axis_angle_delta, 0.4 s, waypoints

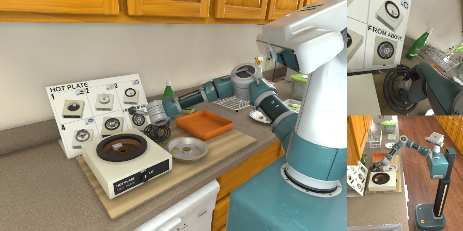R 690 -138 45, 26 -8 -96, 67 -71 24, 8, tips 15 31 124, 16 63 125, 7 45 63, -11 43 55, -22 42 50. Base. Camera -20 322 493, 72 -57 -40, -62 -79 0

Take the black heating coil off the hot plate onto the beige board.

position: -0.3 0.1 1.2; rotation: -0.90 -0.10 -0.42 0.5; gripper: 1.2; thumb: 0.0 -0.3 0.0; index: -0.1 0.3 0.0; middle: 0.0 0.0 0.0; ring: 0.0 0.0 0.0; little: 0.1 -0.1 0.0
base: 0.0 0.0 0.0
